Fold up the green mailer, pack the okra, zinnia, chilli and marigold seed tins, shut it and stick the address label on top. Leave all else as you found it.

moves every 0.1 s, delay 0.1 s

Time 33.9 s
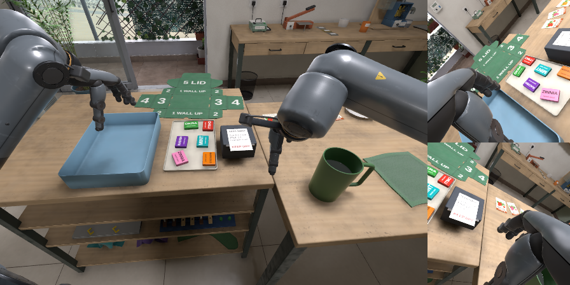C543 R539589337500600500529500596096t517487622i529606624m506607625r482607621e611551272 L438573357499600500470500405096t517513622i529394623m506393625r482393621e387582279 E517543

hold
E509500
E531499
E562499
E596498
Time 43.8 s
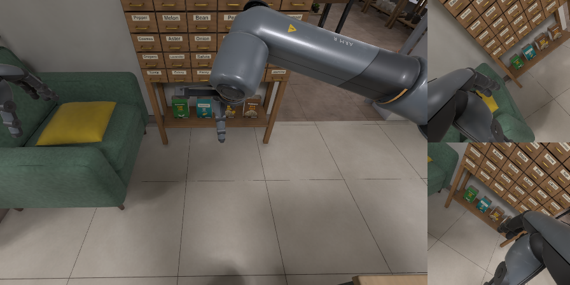C549 R506587345500600500500500600096t517487622i529606623m506607625r482607621e594549303 L403571334499600500500500400096t517513622i529394623m506393625r482393621e378580244 E500549

B516501510
B509501505
B505501500
B508501492
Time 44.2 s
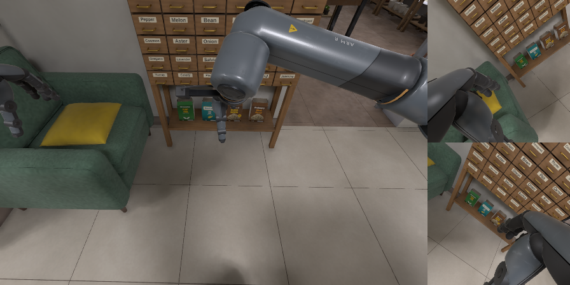C549 R506587345500600500500500600096t517487622i529606623m506607625r482607621e594549303 L404571334499600500500500400096t517513622i529394623m506393625r482393621e378580245 E500549

R500500500 B518500479
L501501503 B530500464
R501502505 B540499449
R503502504 L503502505 B548497438
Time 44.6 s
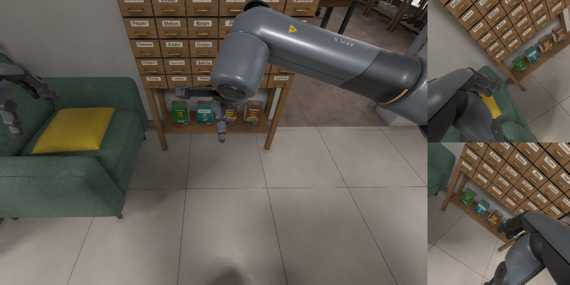C549 R506587345500600500500500600096t517487622i529606623m506607625r482607621e596549305 L404571334500600500500500400096t517513622i529394623m506393625r482393621e379580250 E500549

L503500502 B556496427
B562495422
B566494420
B568494417
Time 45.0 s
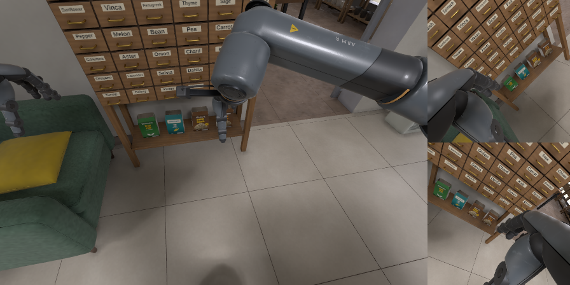C549 R506587345500600500500500600096t517487622i529606623m506607625r482607621e594549304 L404571335499600500500500400096t517513622i529394623m506393625r482393621e378580246 E500549

R502501501 B568494419
B567494421
B564494425
B560494432
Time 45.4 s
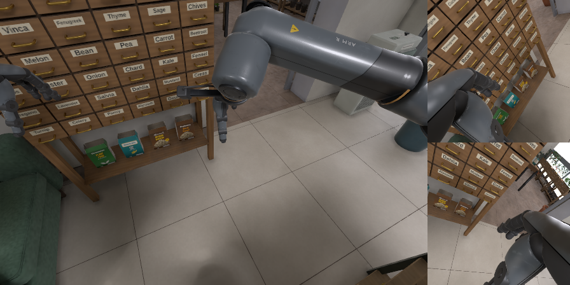C549 R507587345500600500500500600096t517487622i529606623m506607625r482607621e594549302 L404571334499600500500500400096t517513622i529394623m506393625r482393621e378580245 E500549

B553495441
R499499499 B545496453
B536497464
L499498496 B526498474
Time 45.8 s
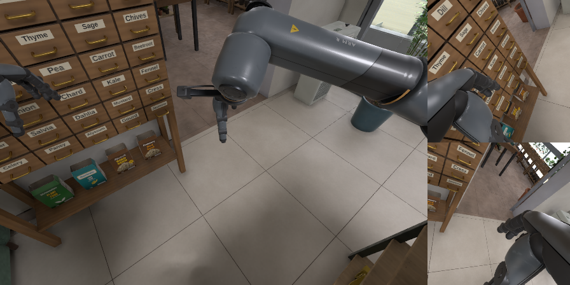C549 R506587345500600499500501600096t517487622i529606623m506607625r482607621e595549303 L404571334499600499500499400096t517513622i529394623m506393625r482393621e378580247 E500549

L498499497 B515498485
R499499497 L498499496
R498498496
hold
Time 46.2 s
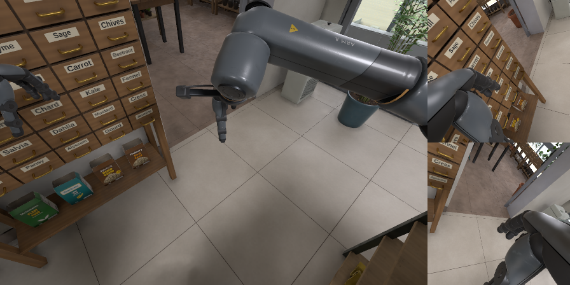C549 R506587345500600499500501600096t517487622i529606623m506607625r482607621e594549302 L404571334499600499500499400096t517513622i529394623m506393625r482393621e378580244 E500549

hold
hold
hold
hold
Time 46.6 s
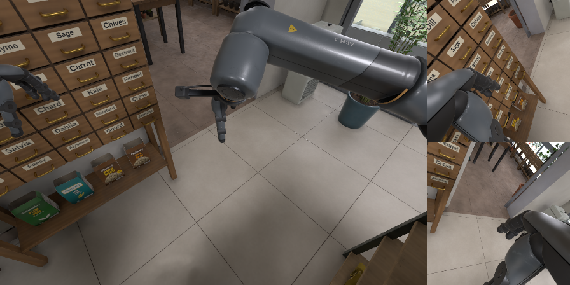C549 R506587345500600500500500600096t517487622i529606623m506607625r482607621e593549303 L404571334499600500500500400096t517513622i529394623m506393625r482393621e378580244 E500549

hold
L500500500
hold
B501500499
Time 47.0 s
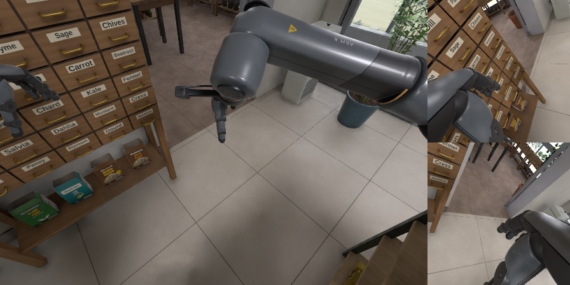C549 R506587345500600500500500600096t517487622i529606623m506607625r482607621e594549303 L404571334499600500500500400096t517513622i529394623m506393625r482393621e378580245 E500549

B507500493
B517500483
B528499473
B538499469
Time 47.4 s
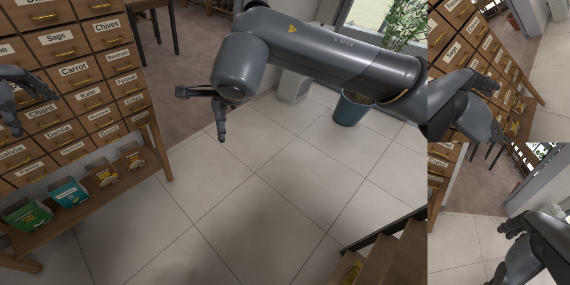C549 R506587345500600500500500600096t517487622i529606623m506607625r482607621e594549305 L404571334500600501500501400096t517513622i529394623m506393625r482393621e379580246 E500549

R502502503 B547499463
L501501502 B554499454
B560498444
B564498437
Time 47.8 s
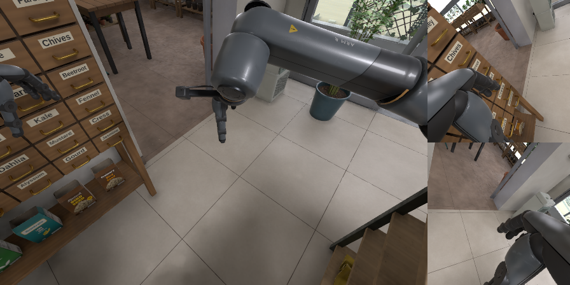C549 R506587345500600500500500600096t517487622i529606623m506607625r482607621e594549304 L404571334500600500500500400096t517513622i529394623m506393625r482393621e378580245 E500549

B566497434
B568497431
R501500500 L501499500 B567497431
B563497435
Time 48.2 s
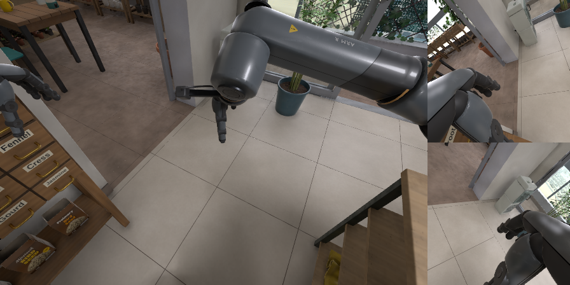C549 R506587345500600500500500600096t517487622i529606623m506607625r482607621e596549304 L404571334499600500500500400096t517513622i529394623m506393625r482393621e379580251 E500549

B559498438
B553498444
B546499451
L499499498 B537499459
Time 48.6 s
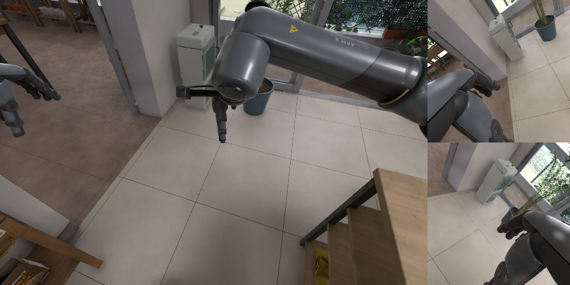C549 R506587345500600500500500600096t517487622i529606623m506607625r482607621e594549302 L404571334499600499500499400096t517513622i529394623m506393625r482393621e378580244 E500549

B528500470
R499498497 B517500481
L499499496 B508500491
R498498497 B506500495
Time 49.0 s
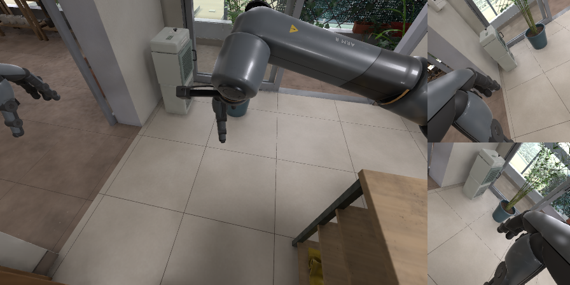C549 R506588344500600499500501600096t517487622i529606623m506607625r482607621e593549302 L404571334499600499500499400096t517513622i529394623m506393625r482393621e377580244 E500549

L499499497 B511500495
B520500493
B530500490
B539500489
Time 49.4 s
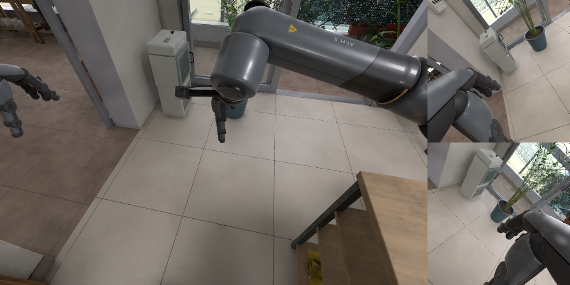C549 R506587345500600500500500600096t517487622i529606623m506607625r482607621e594549304 L404571334499600500500500400096t517513622i529394623m506393625r482393621e378580246 E500549

B546500488
B551500487
B558499485
B563499483
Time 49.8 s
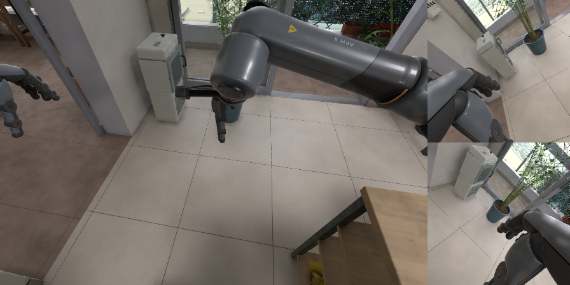C549 R506587345500600500500500600096t517487622i529606623m506607625r482607621e594549304 L404571334499600500500500400096t517513622i529394623m506393625r482393621e378580245 E500549

B567499483
B569499483
B571499481
B571499481
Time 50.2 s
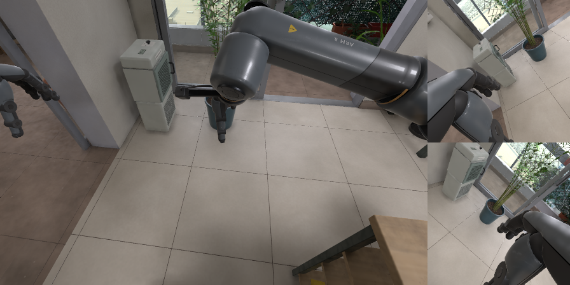C549 R506587345500600500500500600096t517487622i529606623m506607625r482607621e594549303 L404571334499600500500500400096t517513622i529394623m506393625r482393621e378580244 E500549

B570499482
B568499482
B566499482
B562499484
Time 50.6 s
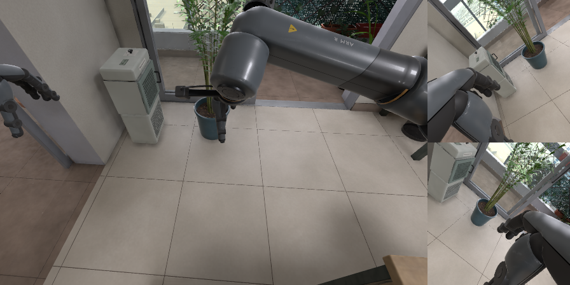C549 R506587345500600500500500600096t517487622i529606623m506607625r482607621e594549306 L404571334499600500500500400096t517513622i529394623m506393625r482393621e378580249 E500549

B556499485
B551499487
B544499489
B537500492
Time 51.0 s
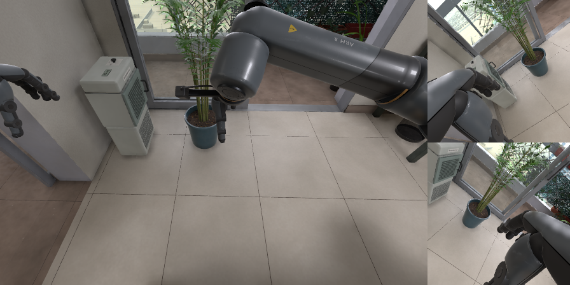C549 R506587345500600500500500600096t517487622i529606623m506607625r482607621e594549303 L404571334499600500500500400096t517513622i529394623m506393625r482393621e378580244 E500549

B528500494
B520500495
B511500495
B503500497
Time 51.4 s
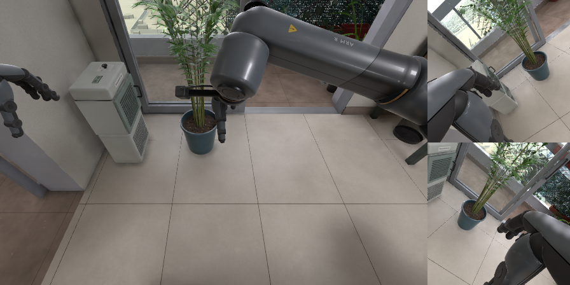C549 R506587345500600500500500600096t517487622i529606623m506607625r482607621e594549302 L404571334499600500500500400096t517513622i529394623m506393625r482393621e378580244 E500549

B500500493
B499500487
B499500479
B499500472
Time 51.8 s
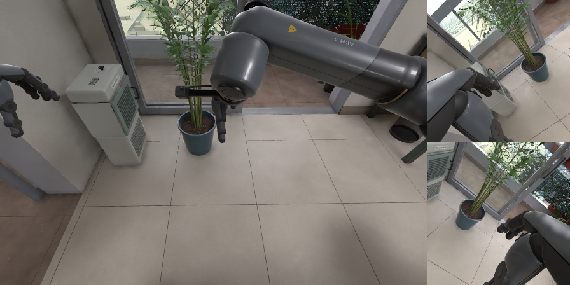C549 R506587345500600500500500600096t517487622i529606623m506607625r482607621e595549303 L404571334499600500500500400096t517513622i529394623m506393625r482393621e378580246 E500549

L502500501 B499500466
B499500460
R501499499 B498500454
L500499500 B498500448
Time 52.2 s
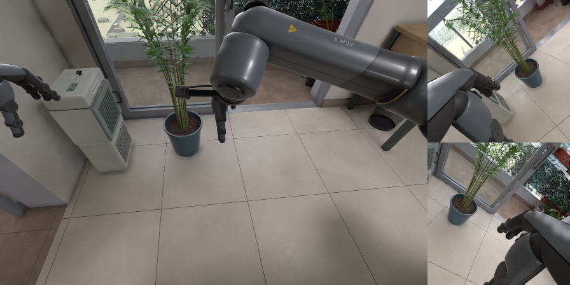C549 R506587345500600500500500600096t517487622i529606623m506607625r482607621e594549303 L404571334499600500500500400096t517513622i529394623m506393625r482393621e378580245 E500549

R501500500 B498500443
L501499500 B498500438
R501500500 B498500434
L501500500 B498500429
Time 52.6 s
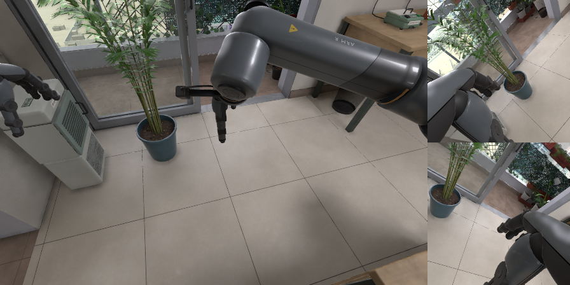C549 R506587345500600500500500600096t517487622i529606623m506607625r482607621e594549303 L404571334499600500500500400096t517513622i529394623m506393625r482393621e378580245 E500549

B497500425
R501500500 B497500421
B497500418
B497500416
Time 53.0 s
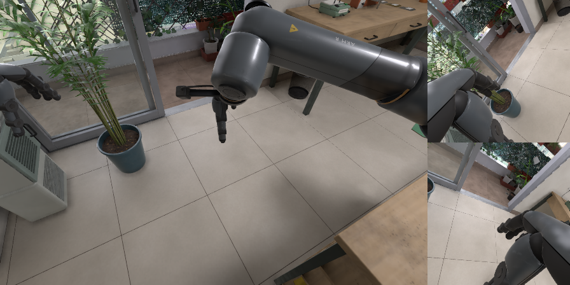C549 R506587345500600500500500600096t517487622i529606623m506607625r482607621e597549300 L404571334499600500500500400096t517513622i529394623m506393625r482393621e379580249 E500549

B497500414
B497500414
B497500412
B497500413
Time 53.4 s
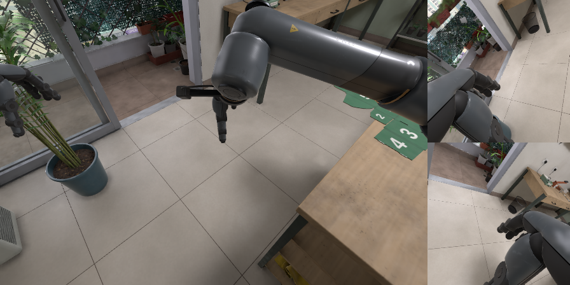C549 R506587345500600500500500600096t517487622i529606623m506607625r482607621e597549300 L404571334499600500500500400096t517513622i529394623m506393625r482393621e379580249 E500549

B497500414
B497500416
B497500416
B497500418
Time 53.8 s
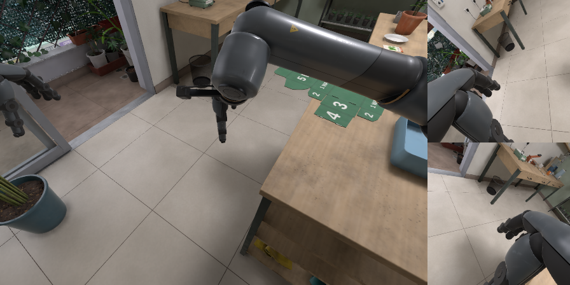C549 R506587345500600500500500600096t517487622i529606623m506607625r482607621e594549303 L404571334499600500500500400096t517513622i529394623m506393625r482393621e378580245 E500549

B497500422
B497500426
B497500430
B498500435
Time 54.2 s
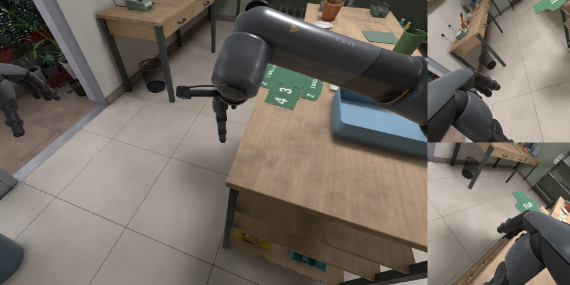C549 R506587345500600500500500600096t517487622i529606623m506607625r482607621e594549303 L404571334499600500500500400096t517513622i529394623m506393625r482393621e378580245 E500549

B498500439
B498500445
B498500450
B498500456
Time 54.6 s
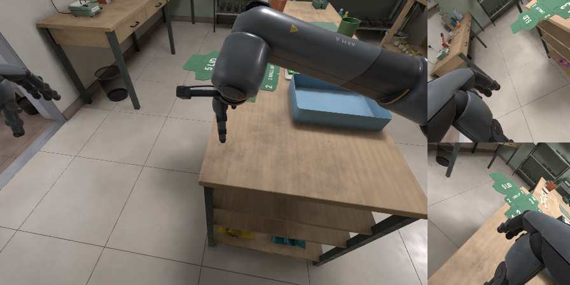C549 R506587345500600500500500600096t517487622i529606623m506607625r482607621e594549303 L404571334499600500500500400096t517513622i529394623m506393625r482393621e378580245 E500549

L499500499 B498500463
R499500500 B499500469
B499500476
R499500500 L499500500 B499500483
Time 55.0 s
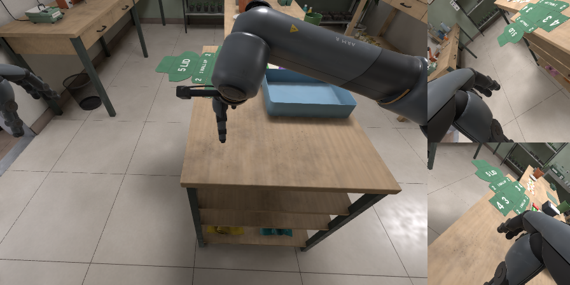C549 R506587345500600500500500600096t517487622i529606623m506607625r482607621e594549303 L404571334499600500500500400096t517513622i529394623m506393625r482393621e378580245 E500549

L499500499 B500500490
R499499499
R499500500
hold
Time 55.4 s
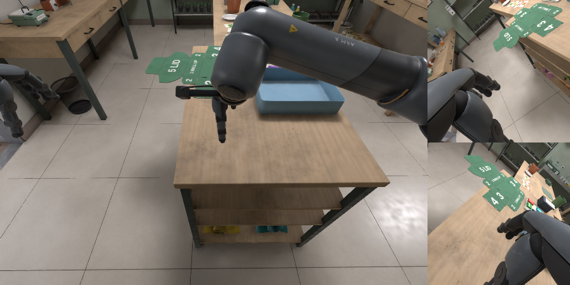C549 R506587345500600500500500600096t517487622i529606623m506607625r482607621e594549303 L404571334499600500500500400096t517513622i529394623m506393625r482393621e378580245 E500549

hold
hold
hold
hold
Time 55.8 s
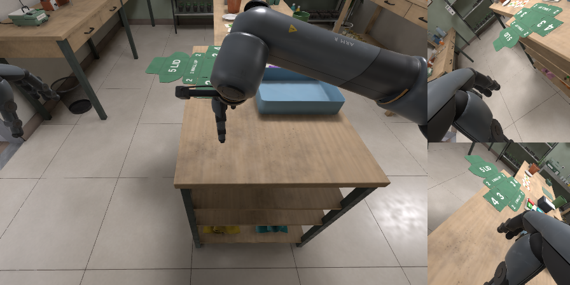C549 R506587345500600500500500600096t517487622i529606623m506607625r482607621e594549303 L404571334499600500500500400096t517513622i529394623m506393625r482393621e378580245 E500549

Rt507504502i500503499m500501500
Rt537526501i501512494m500509498r500504499
Rt558557488i503527483m500525493r499513495
Rt552582468i504532476m500533487r497528485
Rt514590453i503525480m500531484r497531480
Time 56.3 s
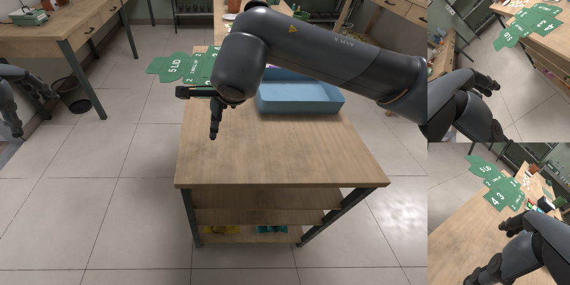C549 R506587345500600500500500600091t551509623i530616619m506617623r482611620e594549303 L404571334499600500500500400096t517513622i529394623m506393625r482393621e378580245 E500549

Rt485567461i502513488m500522484
Ri501506494r499510490
Ri500502497m500506493r500503496
Rt493504499i501505494r500503497
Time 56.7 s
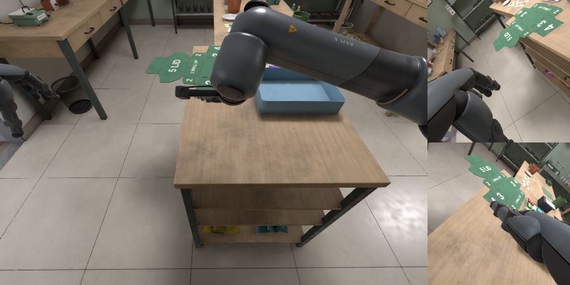C549 R506587345500600500500500600028t563601575i533639602m506651604r478642600e594549303 L404571334499600500500500400096t517513622i529394623m506393625r482393621e378580245 E500549

R499500500
R496500499499500503500
R492499498497501508500r500500499
R486498497495502513500r500501498
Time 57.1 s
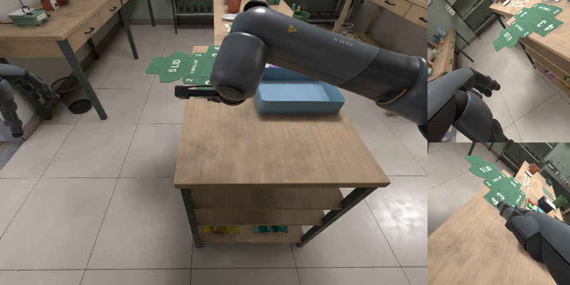C549 R505587344497600499500501600028t559603574i533643597m506653601r478645597e594550303 L404571334499600500500500400096t517513622i529394623m506393625r482393621e378580245 E500549

R480498494493503518500t501500500r500500499
R475499488489503522500e504515497
R474500481484504525500r500499501e506517495
R473500475480505527500t497501500e506521494
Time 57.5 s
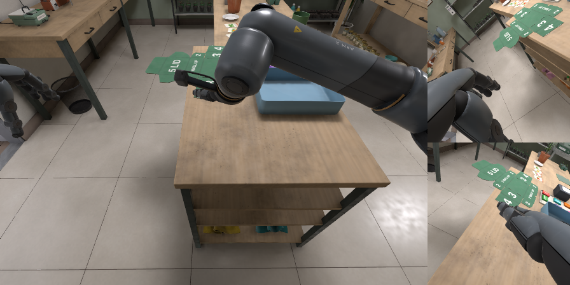C549 R496587341474596489502512599029t560602574i533643597m506653601r478644596e594555303 L404571334499600500500500400096t517513622i529394623m506393625r482393621e378580244 E500549

R474500469476506528500t497501500e507524492
R475496465471508528500t499501500e507523491
R476490463466510529500e508525489
R479482465462511530500e509527486
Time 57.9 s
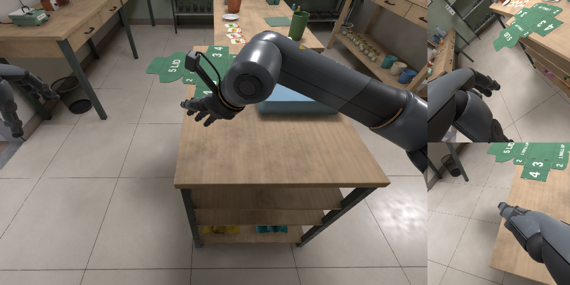C549 R482584326433563461499552586028t558603574i533643597m506653601r478644597e598566298 L404571334499600500500500400096t517513622i529394623m506393625r482393621e378580245 E500549

R483475471457514532500e509528483
R488468480453516532500i500500499e511529480
R495464491448518531500e509530478
R504463504443519530500i500500499e509530475
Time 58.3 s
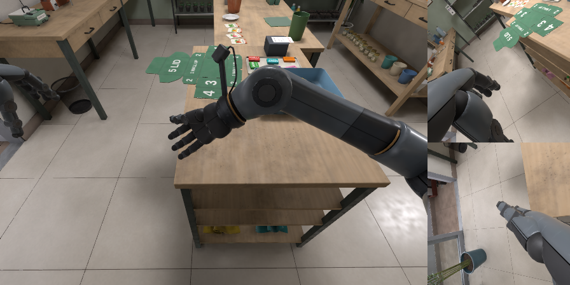C549 R474570315409497459479589540029t560603574i533643596m506653601r478644597e602578291 L404571334499600500500500400096t517513622i529394623m506393625r482393621e378580245 E500549

R512466518439519530500i500501500e509530473
R521472532437520529500i500500501e508528471
R530480544436520529500e508525470
R538487554436522529500i500499501e507521471
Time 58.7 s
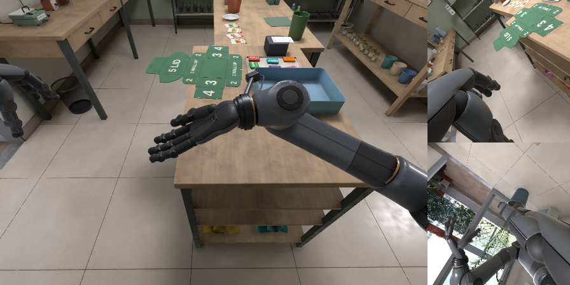C549 R479556324415448507447582478028t558603574i533644596m506653601r478644597e605586282 L404571334499600500500500400096t517513622i529394623m506393625r482393621e378580245 E500549

R544495560438523529500e506517474
R549504560440523529500e506512478
R551517555442523527500
R549531545444522524500
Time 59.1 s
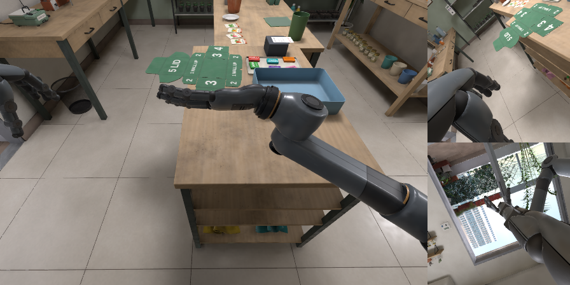C549 R501554354457467584410505456028t558603574i533643597m506653601r478644597e609593270 L404571334499600500500500400096t517513622i529394623m506393625r482393621e378580245 E500549

R546541534445521522500e505505483
R544548522447520520500e504504484
R541549511451519517500e504503486
R541545503455519515500e504502488
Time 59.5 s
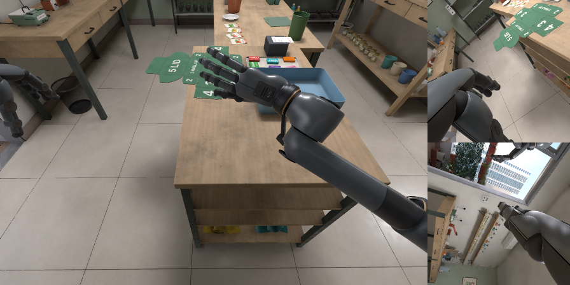C549 R520572367484525595409460495028t558603574i533643597m506653601r478644597e610595265 L404571334499600500500500400096t517513622i529394623m506393625r482393621e378580245 E500549

R540538497459519512500e504500491
R538531492463518509500e504499493
R535525487467517508500e504498494
R531520483471516506500e504498494
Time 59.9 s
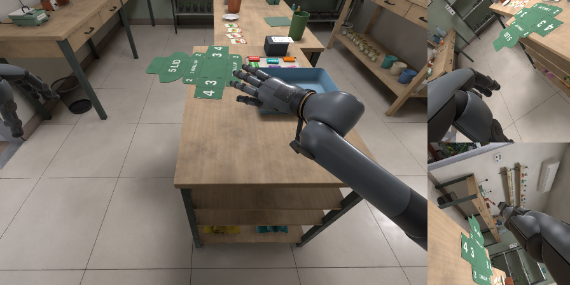C549 R537590366497575566423456546028t558603574i533643597m506653601r478644597e612595260 L404571334499600500500500400096t517513622i529394623m506393625r482393621e378580245 E500549

R527517480473514505500e503498495
R524514479476511504500e503497495
R520512479479510503500e503497496
R516509479481509502500e503498497
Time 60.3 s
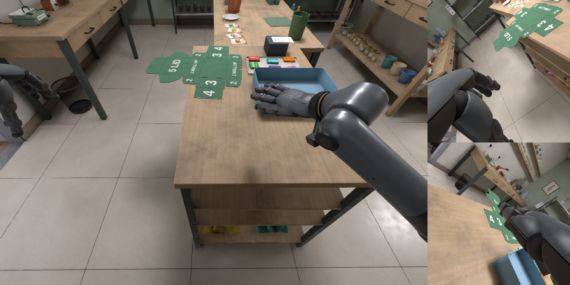C549 R549599356500595532438475575028t558603574i533643597m506653601r478644597e614594257 L404571334499600500500500400096t517513622i529394623m506393625r482393621e378580245 E500549

R513506481484507501500e502498498
R510504483487505501500e502498498
R508503486490504500500e502498498
R506502491493503500500e501499499
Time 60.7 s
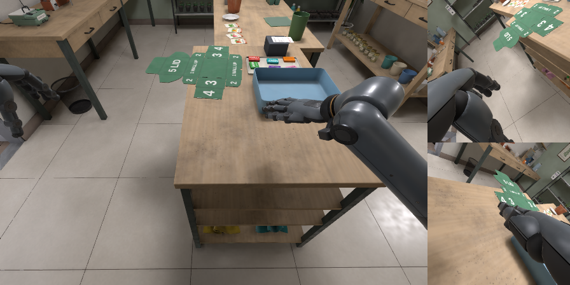C549 R555602347499600508448493585028t558603574i533643597m506653601r478644597e615593256 L404571334499600500500500400096t517513622i529394623m506393625r482393621e378580245 E500549

R503502495495501500500
R501501498
hold
hold
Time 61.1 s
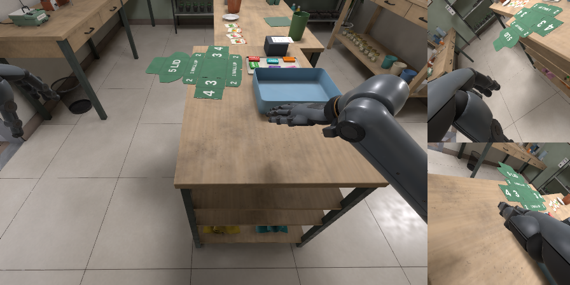C549 R557603344500600501450499586028t558603574i533643597m506653601r478644597e615593256 L404571334499600500500500400096t517513622i529394623m506393625r482393621e378580245 E500549

L506507511506514504500t500499500r500503500
L512514523512529508500t500494502i500504501m500502500r500505500
R500500500 L514518528514535509500t500498501i500502501r500502500
L514518528515535510500t500495501i500504501m500505500r500505500
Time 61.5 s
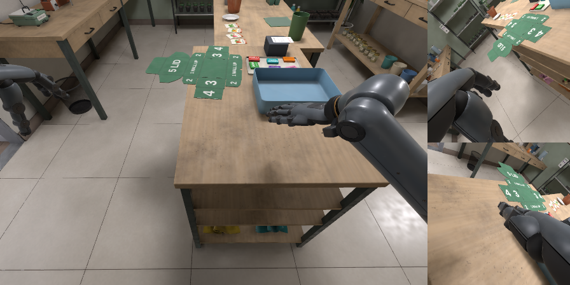C549 R557603344500600501450499586028t558603574i533643597m506653601r478644597e615593256 L406574339495599509479507403096t517511622i529395624m506393625r482396621e379583245 E500549

L514517528515535510500i500504501m500505500
L514518528515536509500t500495501i499506501m500505500r500505500
L514518528515535509500i500504500m500505500r500503500
L514519529515534510500i500503499m500505500r500505500
